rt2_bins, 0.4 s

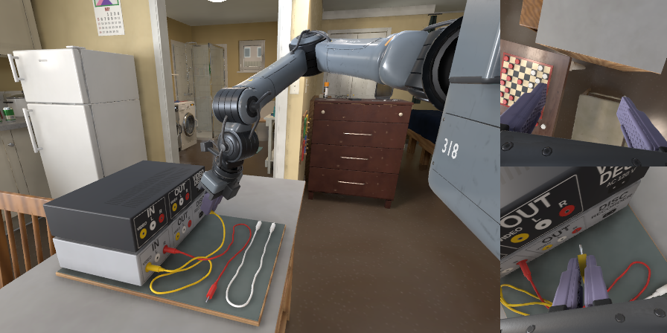R 490 -296 117, 45 -18 -87, -35 -94 1, 10. L 511 403 404, 25 -23 -94, -97 -7 -24, 94. Base. Camera 228 250 428, 25 -91 -32, -96 -27 0

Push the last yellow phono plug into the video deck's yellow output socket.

0 135 151 142 129 129 183 255 128 128 128 128 128 128 0 128 128 128
